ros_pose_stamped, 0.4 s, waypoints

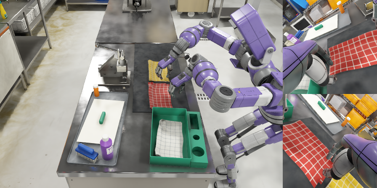R 567 -184 87, 0 0 -100, 97 24 0, 27, tips 15 26 125, 21 68 126, 4 68 125, -12 69 122. L 524 -13 92, 0 0 -100, -97 -24 0, 27, tips 15 -25 124, 21 -68 125, 4 -68 125, -13 -68 121. Base. Camera 798 1043 958, -6 -77 -63, -100 7 0
right_pose: {position: {x: 0.5668, y: -0.1837, z: 0.0869}, orientation: {x: 0.617, y: 0.787, z: 0.000, w: 0.002}}
right_gripper: {position: 0.0269}
right_thumb: {thumb_x: 0.0152, thumb_y: 0.0260, thumb_z: 0.1246}
right_index: {index_x: 0.0215, index_y: 0.0679, index_z: 0.1256}
right_middle: {middle_x: 0.0039, middle_y: 0.0680, middle_z: 0.1251}
right_ring: {ring_x: -0.0124, ring_y: 0.0687, ring_z: 0.1219}
left_pose: {position: {x: 0.5241, y: -0.0132, z: 0.0921}, orientation: {x: -0.787, y: 0.617, z: -0.001, w: 0.000}}
left_gripper: {position: 0.0275}
left_thumb: {thumb_x: 0.0154, thumb_y: -0.0254, thumb_z: 0.1239}
left_index: {index_x: 0.0209, index_y: -0.0679, index_z: 0.1252}
left_middle: {middle_x: 0.0037, middle_y: -0.0678, middle_z: 0.1252}
left_ring: {ring_x: -0.0126, ring_y: -0.0681, ring_z: 0.1214}
base: {forward: 0.0000, left: 0.0000, turn_left: 0.000}

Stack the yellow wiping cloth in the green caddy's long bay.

right_pose: {position: {x: 0.5666, y: -0.1837, z: 0.0870}, orientation: {x: 0.617, y: 0.787, z: 0.000, w: 0.001}}
right_gripper: {position: 0.0274}
right_thumb: {thumb_x: 0.0147, thumb_y: 0.0258, thumb_z: 0.1237}
left_pose: {position: {x: 0.5237, y: -0.0133, z: 0.0924}, orientation: {x: -0.787, y: 0.617, z: -0.001, w: 0.001}}
left_gripper: {position: 0.0274}
left_thumb: {thumb_x: 0.0154, thumb_y: -0.0261, thumb_z: 0.1246}
left_index: {index_x: 0.0209, index_y: -0.0684, index_z: 0.1251}
base: {forward: 0.0619, left: -0.0621, turn_left: -0.212}
